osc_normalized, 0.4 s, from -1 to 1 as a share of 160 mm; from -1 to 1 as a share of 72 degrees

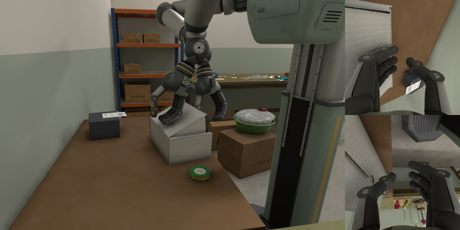R 310 -45 94, -4 38 -92, -100 -1 4, 24, tips 0 -22 145, 23 20 147, 0 20 147, -23 21 146. L 516 -13 131, 52 0 -85, 85 1 52, 16, tips 0 16 145, 23 -16 147, 0 -17 147, -23 -18 148. Base. Camera 693 623 340, -31 -90 -30, -95 33 1

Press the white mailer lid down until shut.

[0.300, -0.294, 0.398, 0.006, 0.016, 0.026, 0.59, 0.000, -0.007, -0.001, 0.000, 0.000, 0.000, 0.000, 0.000, 0.000, 0.000, 0.000, 0.000, -0.350, -0.022, 0.122, -0.005, 0.221, 0.005, 0.79, 0.000, 0.000, 0.000, 0.000, 0.000, 0.000, 0.000, 0.008, -0.005, 0.000, 0.006, -0.005, 0.000, 0.000, 0.000]
